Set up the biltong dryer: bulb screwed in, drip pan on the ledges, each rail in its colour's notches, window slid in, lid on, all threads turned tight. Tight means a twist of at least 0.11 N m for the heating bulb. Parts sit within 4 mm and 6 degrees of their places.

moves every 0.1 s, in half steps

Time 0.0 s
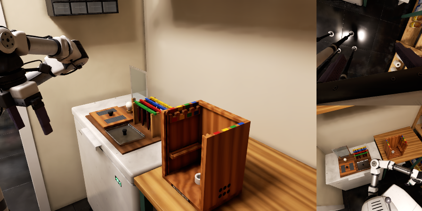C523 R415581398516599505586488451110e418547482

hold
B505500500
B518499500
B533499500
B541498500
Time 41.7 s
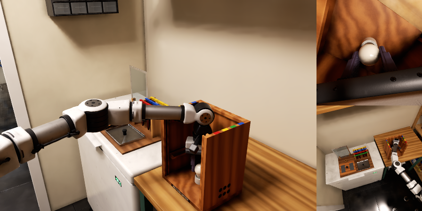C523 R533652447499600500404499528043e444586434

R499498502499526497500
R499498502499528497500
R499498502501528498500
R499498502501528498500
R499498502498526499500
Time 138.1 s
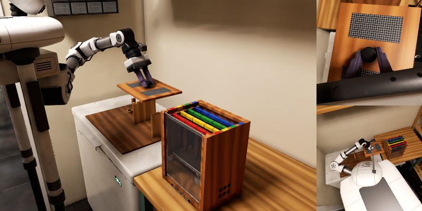C523 R488587509542585468440500420031e393563583

R566468417
R566470417
R566474417e607474462
R566480415e616500461
R568484416498500499500e621514454
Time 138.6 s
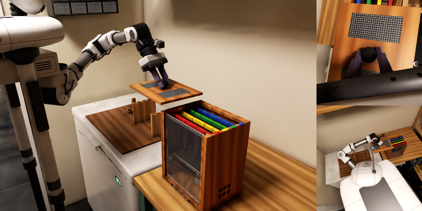C523 R505581485542585468440500420031e422553573

R569486414e607504445
R567488413e599504438
R567490413e597510431
R566490415e584502424
R569490414
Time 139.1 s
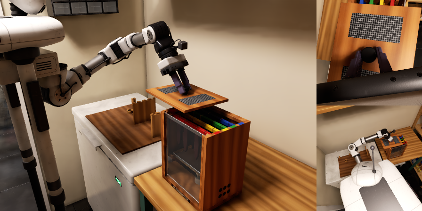C523 R523579461542585468440500420031e449554555

R566490415
R558502427
R548516443
R530526468
R513528488
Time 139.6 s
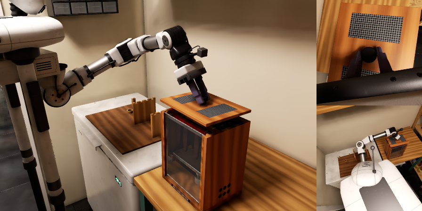C523 R535583445542585468440500420031e462554538

R504516499
R501504503
hold
hold
R499498502
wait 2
R497498501
hold
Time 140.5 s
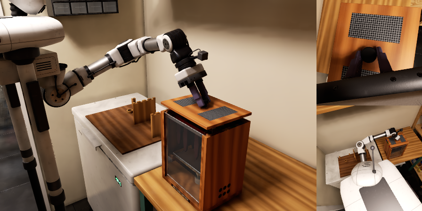C523 R536584446542585468440500420031e462555538

hold
hold
R499500502
R497504501
R497508501
R497508501
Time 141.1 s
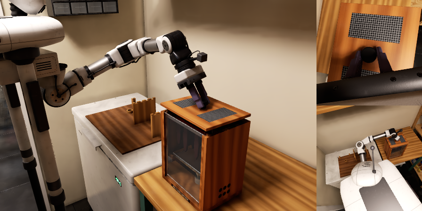C523 R535586446542585468440500420031e462555538

R497508501
R497510501
R499510502499500497500
R499508502
R499508502500500500500
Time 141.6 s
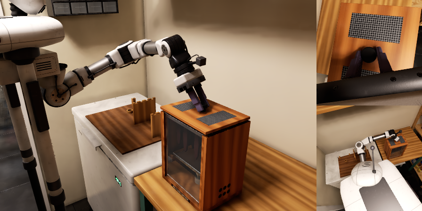C523 R535589446543584468440500420031e462557540

R498508499
R498510499
R498510499
R500510500
R500510500
hold
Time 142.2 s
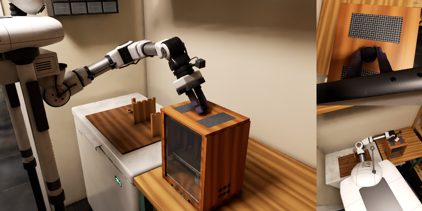C523 R535590446544584468440501420031e462557540

R500498500500500500500
R500498500499500502500
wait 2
R500498500
hold
R500498500499500502515
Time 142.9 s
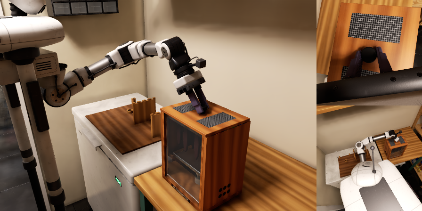C523 R535590446543584468440501420031e462557540

hold
hold
hold
hold
hold
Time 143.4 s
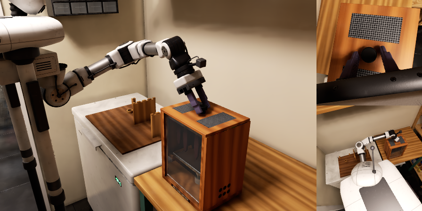C523 R535590446543584468440500420046e462557540

R500498500
R497484501
R494466504
R489444507e494484498
R480426510e498494499
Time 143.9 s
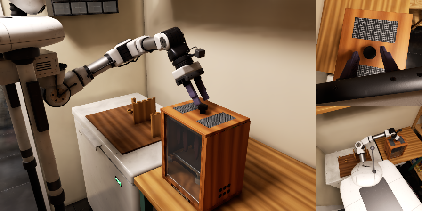C523 R533580447543584468440500420046e461555540

R460420516e488486509
R444422520e486490516
R427428525e481494523
R420438527e474486527
R425448524e472480526
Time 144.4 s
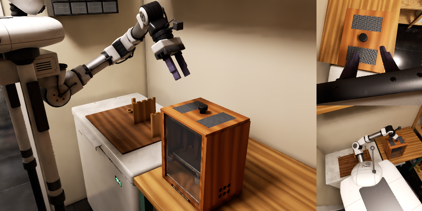C523 R516561453543584468440500420046e456552545

R436458518e486494516
R455470514e500510506
R473482510502500501500e501508503
R488492504
hold
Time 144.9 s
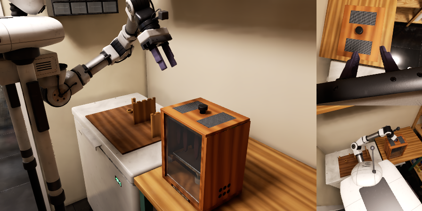C523 R507555456543584468440501420046e454552547

hold
hold
hold
hold
hold
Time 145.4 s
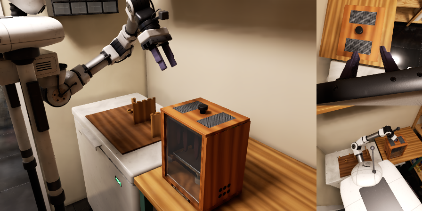C523 R507555456543585468440501420046e454551547

hold
hold
hold
hold
hold
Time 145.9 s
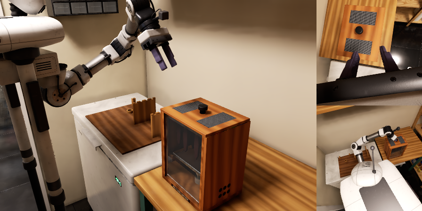C523 R507555456543585468440501420046e454551547

done
